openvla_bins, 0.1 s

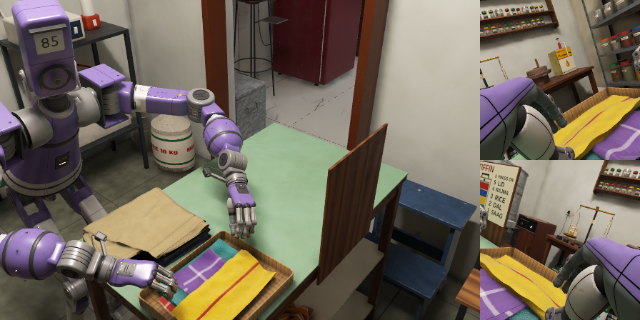R -181 309 1128, 54 61 58, 82 -25 -51, 29, tips 15 25 124, 21 69 125, 4 68 125, -13 69 121. L -10 202 1290, -8 100 -1, -39 -2 92, 28, tips 15 -25 124, 21 -68 125, 4 -68 125, -12 -68 122. Base. Camera 1766, -2 -84 -54

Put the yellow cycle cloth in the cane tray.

126 124 126 128 127 129 76 128 128 128 128 128 128 128 128 128 128 128 128 127 123 127 130 128 128 74 128 128 128 128 128 128 128 128 128 128 128 128 128 128 128
